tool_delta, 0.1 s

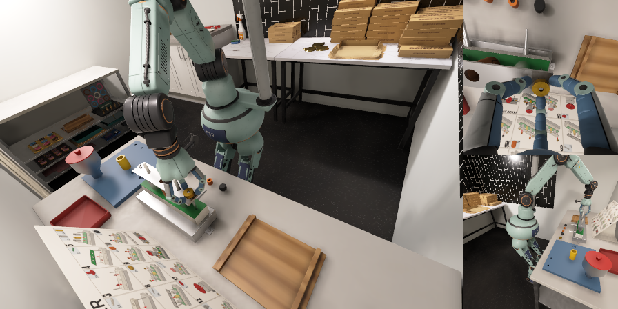R -196 435 373, 0 100 1, 53 1 -85, 34, tips 0 -25 147, 22 12 147, -22 12 147. Base. Camera 1397, -11 65 75, 99 17 0

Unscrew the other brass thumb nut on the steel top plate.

R501501484500500501495t500504500i496498500m504498500
